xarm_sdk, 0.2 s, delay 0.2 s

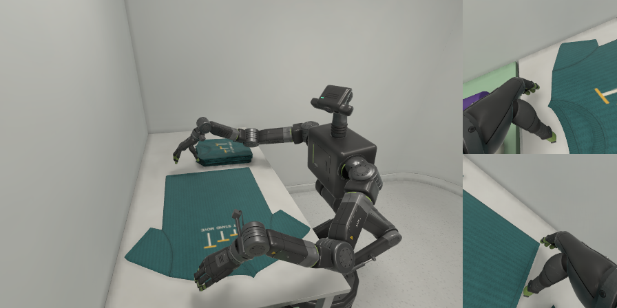R 725 -298 113, 0 0 -100, 100 0 0, 96, tips 15 -12 123, 21 106 124, 4 106 125, -13 107 122, -28 104 102. L 655 373 80, -1 -27 -96, -99 -11 4, 96, tips 15 12 123, 21 -106 124, 4 -106 125, -13 -107 122, -28 -104 102. Base. Camera 704 867 784, -17 -86 -48, -98 19 0
right.set_servo_cartesian([724.5, -297.9, 113.3, 179.9, 0.2, 90.2])
right.set_gripper_position(850)
right.move_thumb(15.0, -12.1, 123.1)
right.move_index(21.1, 105.7, 124.2)
right.move_middle(4.0, 106.4, 125.3)
right.move_ring(-12.5, 106.8, 121.6)
right.move_little(-28.2, 104.4, 102.2)
left.set_servo_cartesian([655.1, 373.1, 80.0, 177.6, -15.6, -82.8])
left.set_gripper_position(850)
left.move_thumb(15.0, 12.0, 123.1)
left.move_index(21.1, -105.7, 124.2)
left.move_middle(4.0, -106.2, 125.3)
left.move_ring(-12.6, -106.9, 121.5)
left.move_little(-28.1, -104.4, 102.2)
base.move(0.0, 0.0, 0.0)

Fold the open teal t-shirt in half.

right.set_servo_cartesian([724.3, -298.3, 113.3, 179.9, 0.1, 90.2])
right.move_thumb(14.9, -12.0, 123.1)
right.move_index(21.1, 105.6, 124.3)
right.move_middle(3.9, 106.3, 125.3)
right.move_ring(-12.6, 106.7, 121.6)
right.move_little(-28.2, 104.3, 102.2)
left.set_servo_cartesian([711.4, 314.8, 92.9, 179.4, -3.7, -88.6])
base.move(0.0, 0.1, 0.0)
